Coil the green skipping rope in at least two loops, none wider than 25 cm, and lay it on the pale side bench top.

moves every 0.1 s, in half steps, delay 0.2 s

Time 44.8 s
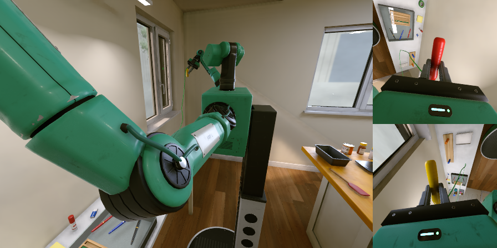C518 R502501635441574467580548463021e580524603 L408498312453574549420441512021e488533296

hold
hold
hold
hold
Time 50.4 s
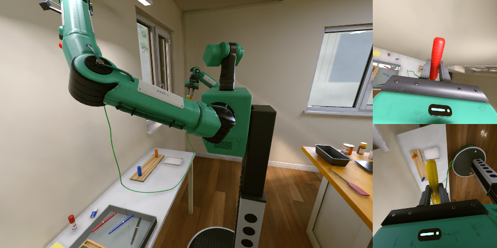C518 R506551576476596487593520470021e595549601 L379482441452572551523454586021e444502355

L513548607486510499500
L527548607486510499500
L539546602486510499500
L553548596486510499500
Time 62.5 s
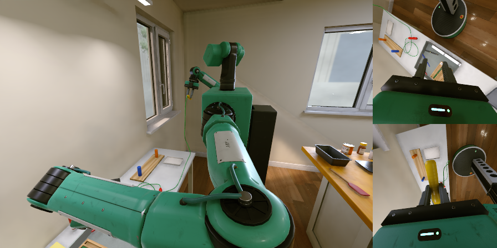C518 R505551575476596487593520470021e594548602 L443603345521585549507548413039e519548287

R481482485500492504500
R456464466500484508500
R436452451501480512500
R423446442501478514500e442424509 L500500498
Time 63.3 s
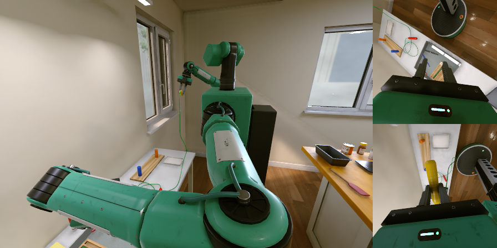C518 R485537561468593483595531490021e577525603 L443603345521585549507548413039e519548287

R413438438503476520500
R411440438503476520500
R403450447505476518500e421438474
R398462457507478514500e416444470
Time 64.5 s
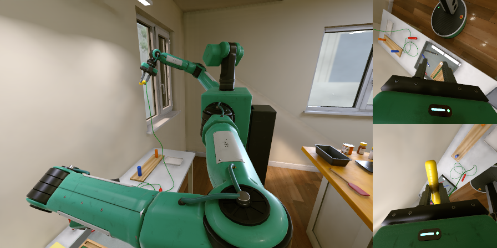C518 R418518529457587476575549546021e519495580 L443603345521585549507548413039e519548287

R426504412515464513500
R433506403513464513500
R439510399513464515500
R443510397511464517500e436506429
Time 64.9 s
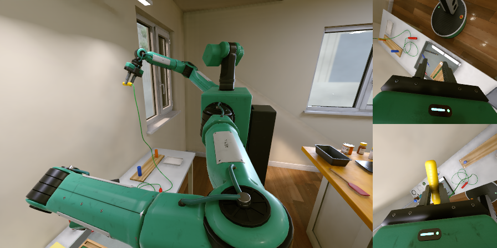C518 R398520507457587475553546571021e501495565 L443603344521585549507548413039e519548287

R449514394513464519500
R455514392515464519500
R465520390517464517500
R472522387519464515500
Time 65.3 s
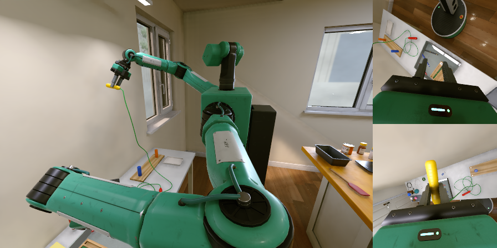C518 R387522487454584472529544585021e488496549 L443603345521585549507548413039e520548287

R482528385521466515500
R492530386523468513500
R502534388525466513500
R513540391525464511500
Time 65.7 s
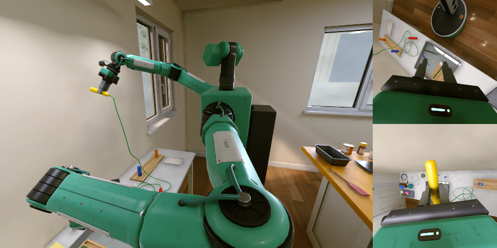C518 R381529458453584473498530595021e479499531 L443603345521585549507548413039e520548287

R527554401528458509500
R540566416530452509500
R557576433532446506500
R564576451530448503500
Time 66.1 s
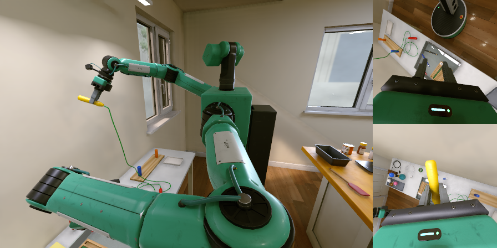C518 R385539438454586476471512595021e475501517 L443603344521585549507548413039e519548287

R545548476518468501500
hold
hold
hold
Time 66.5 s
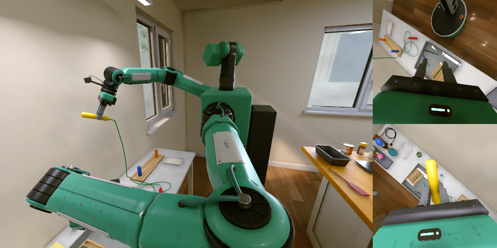C518 R394552429459589478444495583021e474504516 L443603345521585549506548413039e519548287

hold
hold
R506498504
R506498508
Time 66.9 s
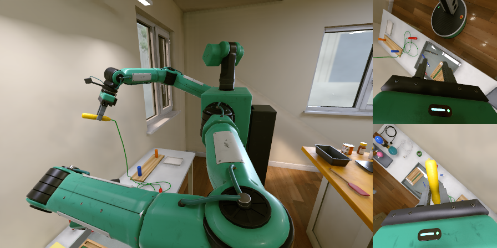C518 R394552429459589478444495583021e474504516 L443603345521585549507548413039e519548287

hold
R504496504
hold
hold
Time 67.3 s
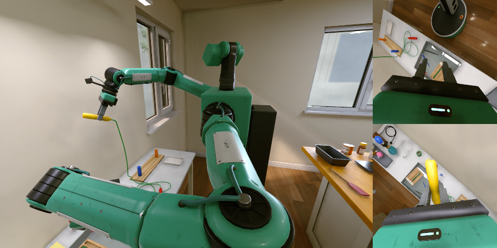C518 R394552430459589478444495583021e474504517 L443603345521585549507548413039e519548287

hold
R533536484510480498500e495508488
R564574467522458497500
R578590462526450497500
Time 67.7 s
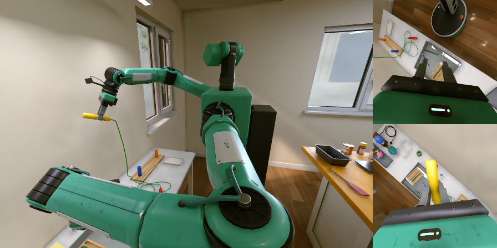C518 R397555429461590478440493579021e474504516 L443603345521585549507548413039e519548287

R578590466524450495500
R579592470522450493500
R579590474522448493500
R581590478522444491500
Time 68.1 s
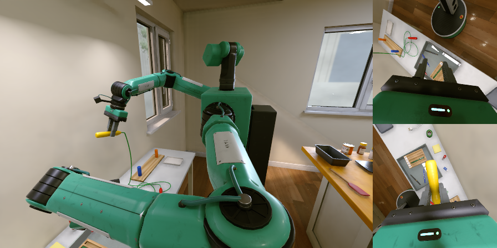C518 R413575421472594482415484550021e471510513 L443603344521585549507548413039e519548287

R581590480520442491500
R582592488520436493500
R582590500520432493500
R583586518518428493500
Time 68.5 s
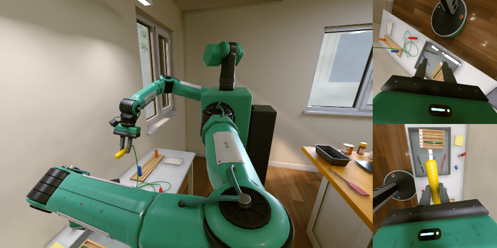C518 R430595416484598487401484505021e468519509 L443603345521585549507548413039e519548287

R584580534516426495500e493536512
R583576552514426495500e497526528
R579570562512430495500
R574570572512430495500
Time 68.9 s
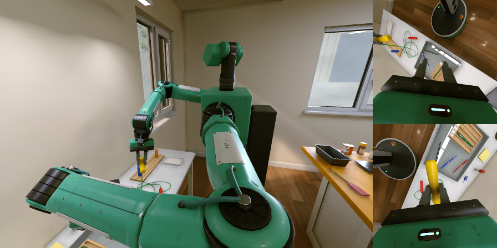C518 R447613423493600493413490451021e467526513 L443603345521585549507548413039e519548287

R566568577510432496500
R560568583508434496500
R554568587508436496500
R546572590506438498500e509524552
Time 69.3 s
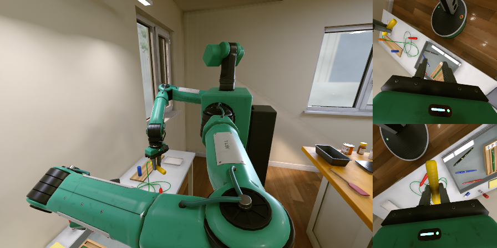C518 R462628439498600498449497414021e467532524 L443603345521585549507548413039e519548287

R538574590504442498500e511526554
R532574591502446498500e513524553
R528574591500448500500
R525574593500450500500
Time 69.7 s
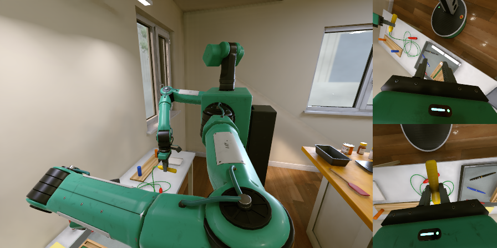C518 R471647461500600500496500400021e469537536 L443603345521585549507548413039e519548287

R523574595502452500500e532560577 Le496502500
R519574593502456502500e551596604
R519578593500456502500e570608611
R517580593500456500500e581604600
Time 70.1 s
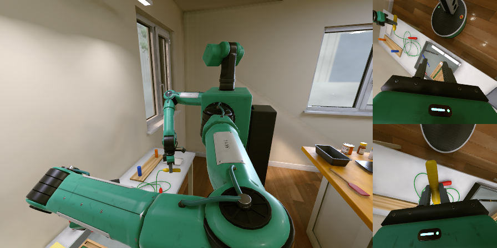C518 R475664481500600500531500405021e476551553 L443603344521585549507548413039e519548287

R513582591500456500500e580590580
R508588586500456502500e565566555
R502588580500456502500e540538530
R498584572502458502500
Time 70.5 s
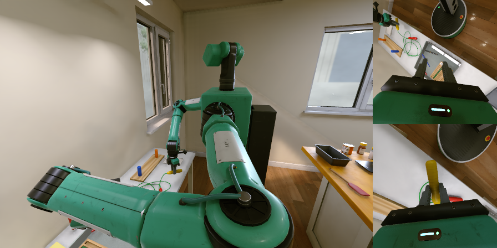C518 R477680498500600500557500418021e492569571 L443603345521585549507548413039e519548287

R495576564502462500500
R494560550500472500500
R498546538500480500500
R501522520500488502500
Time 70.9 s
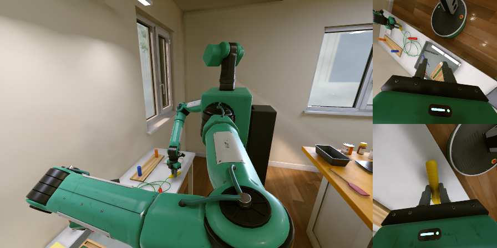C518 R476698512500600500578500438021e495574572 L443603345521585549507548413039e519548287

hold
R502500502
hold
R502500500500500500519
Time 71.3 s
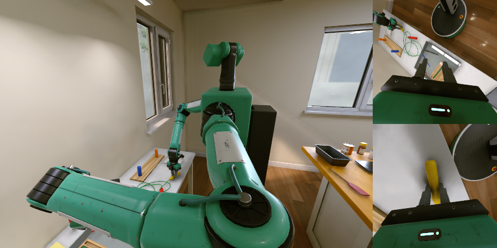C518 R476699514500600500581500441021e495575572 L443603345521585549507548413039e519548287

hold
hold
hold
hold
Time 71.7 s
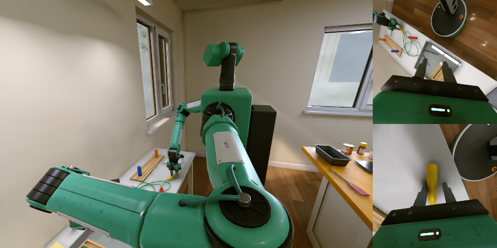C518 R476700514500600500581500441040e495575572 L443603345521585549507548413039e519548287

hold
hold
R502500502
R500500502
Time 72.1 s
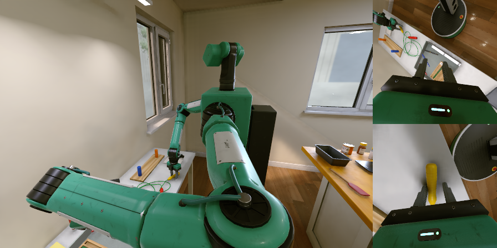C518 R476699514500600500581500441040e495575572 L443603345521585549507548413039e519548287

hold
R502500500
R502500500
hold
hold
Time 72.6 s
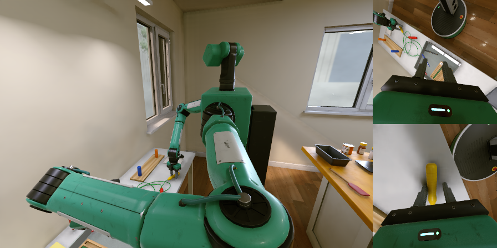C518 R475700514500600500581500441040e495575572 L443603345521585549507548413039e519548287

R502466500 L504498504500500500504
R502430502498502500500
R502402510496512500500 L504496504
R507388520494524500500 L506498508
R512376541490552500500 L509510530498502502500
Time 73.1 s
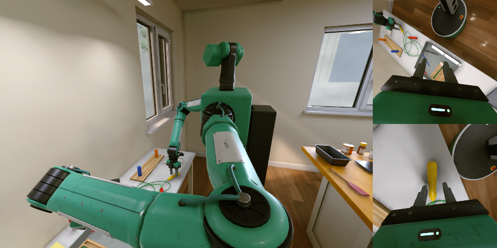C518 R475690514500600499580500439040e497566577 L443603345521585549507548413043e519548287

R515368563484580499500 L513522555494506504500
R522366579478594497500e643424591 L518532579492508506500
R528370585474594495500e662434578 L521540595490510508500
R542378584474580491500 L523548607489510511500
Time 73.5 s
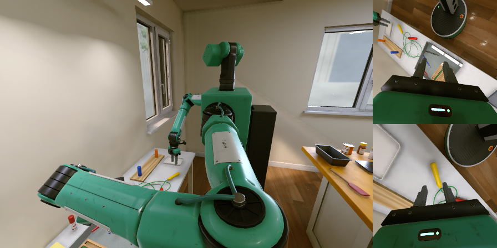C518 R477663524497600491545493411040e520550595 L445607353521586546503546411043e515547287

R558382581471566489500 L526554615489512511500
R572386581469554489500 L526556619489512511500
R576390578469546489500 L526554621489512511500
R578396576469540487500 L526552617488512509500
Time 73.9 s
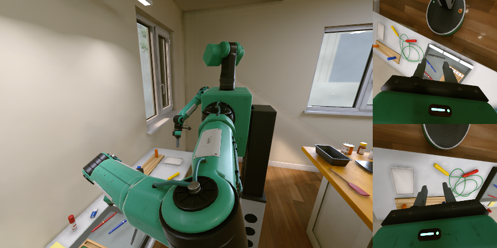C518 R488634544493596472486471405040e562543606 L450620379518592535491537408043e498546291

R574400572471536485500 L523550611488512509500e367508569
R563412565475532485500 L519544597490510506500e380510576
R555424553477528487500 L514538581492508506500e398508575
R544442540481520489500 L513530563494506504500e423512564
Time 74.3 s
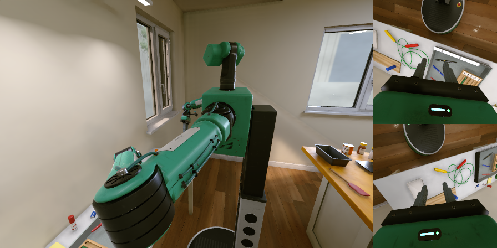C518 R501615557492590457461457418040e597548601 L454630401516595526482529406043e471548305

R533458528488514493500 L510520546496506504500
R519474515494508494500 L507512524
hold
R502498498
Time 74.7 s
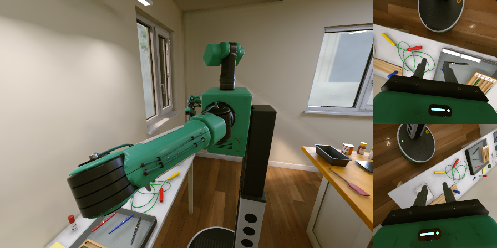C518 R509603566490585448447451431040e607552596 L456636414514597521477524406043e458551315

L502498496500500500500
L502498498
L502500504498498500500
L505512526496494500500
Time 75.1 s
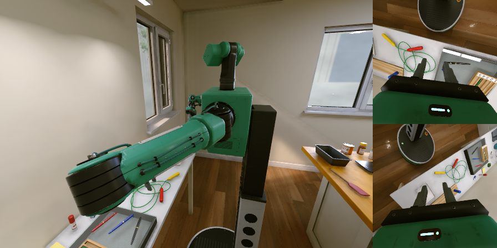C518 R509603566491585448447451431040e607552596 L456636414514597521477524406043e458551315

L511524552494488500500
L516534577492480500500
L519542597492476500500
L523548611492474500500e428546634
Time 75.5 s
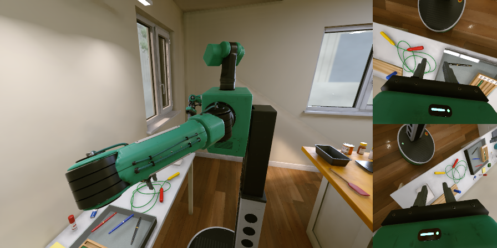C518 R509603566491585448447452431040e607552597 L457640422513597519483521404043e448555327

L526550619490472500500
L526552623490470500500
L526552625492468502500
L526552623492468502500
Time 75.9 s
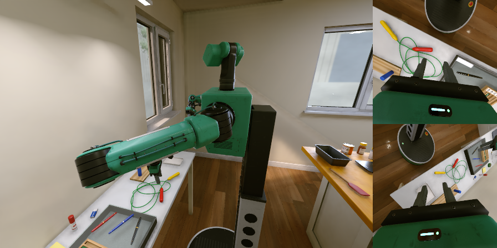C518 R509603566491585448447452431040e607552596 L462650447510599513503513401043e435567358

L524554623492470502500
L522552621492470502500
L524554623492468504500
L524552619492470504500e539544636
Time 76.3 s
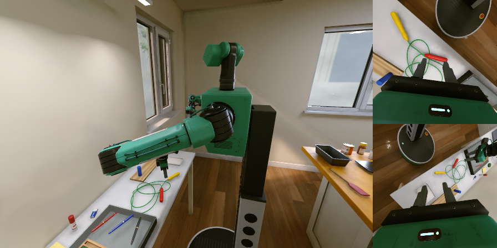C518 R509603566491585448447452431040e607552596 L467662474506600508526506404043e435581390

L522550615492472504500
L519542601494474504500
L516536585496476504500
L511528566498482504500
